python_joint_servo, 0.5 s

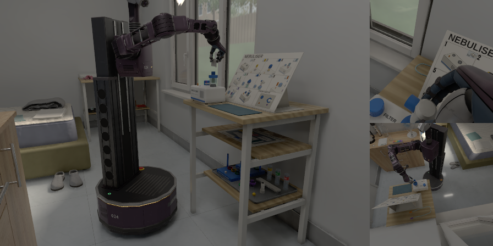R joints 106 25 -95 91 115 -51 23, 487 81 1013, -32 26 -91, 68 74 -3, 22, tips 13 17 105, 20 52 105, 6 52 106, -8 36 47, -18 35 43. Torso joints 570. Base. Camera 828 -1306 1024, -34 91 -25, 94 35 -1
arm.servo_j([1.852, 0.441, -1.664, 1.588, 2.003, -0.881, 0.399])
arm.gripper.move(0.022)
arm.move_thumb(0.013, 0.017, 0.105)
arm.move_index(0.020, 0.052, 0.105)
arm.move_middle(0.006, 0.052, 0.106)
arm.move_ring(-0.008, 0.036, 0.047)
arm.move_little(-0.018, 0.035, 0.043)
torso.move(0.570)
base.move(0.000, 0.000, 0.000)

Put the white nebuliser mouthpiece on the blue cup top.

arm.servo_j([1.811, 0.421, -1.658, 1.566, 2.045, -0.886, 0.273])
arm.gripper.move(0.007)
arm.move_thumb(0.014, 0.041, 0.098)
arm.move_index(0.019, 0.042, 0.102)
arm.move_middle(0.005, 0.039, 0.100)
arm.move_ring(-0.009, 0.036, 0.047)
